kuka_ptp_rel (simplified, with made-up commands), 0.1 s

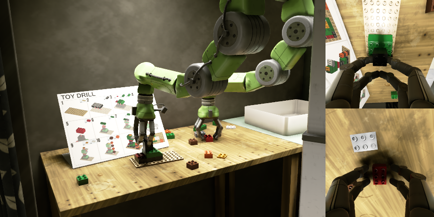R joints 10 -19 43 63 147 104 -84, 426 -256 19, 0 0 -100, -75 -66 0, 48, tips 19 -32 146, 18 32 147, -18 31 146, -18 -32 146. L joints -16 -3 37 62 135 116 126, 503 109 83, 6 10 -99, -86 51 0, 25, tips 18 20 145, 18 -20 146, -18 -6 141, -18 5 142. Torso joints 837. Base. Camera -233 901 427, 61 -77 -20, -79 -62 -4

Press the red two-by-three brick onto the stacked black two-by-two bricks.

R: GRIP(48.0)
L: GRIP(10.1)
